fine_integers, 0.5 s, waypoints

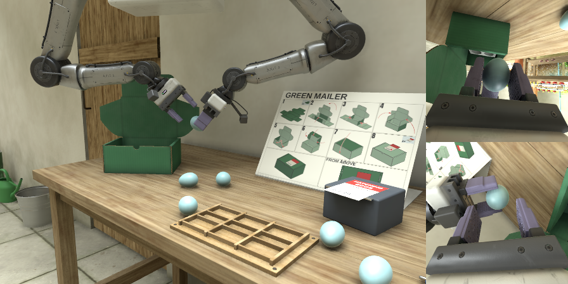R -41 34 203, -10 70 -71, 9 -70 -71, 58. L -48 83 164, 8 -61 -79, 99 13 0, 41. Base. Camera 938 347 291, -96 -22 -18, -22 97 0
-4070,3398,20269,-23506,-1598,693,5760,-4831,8350,16401,16987,19452,-5852,4070,0,0,0

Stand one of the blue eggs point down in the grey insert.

-4500,6435,17120,-23653,-1617,670,5760,-4846,8291,16382,16984,19456,-5852,3683,-6,-9,0
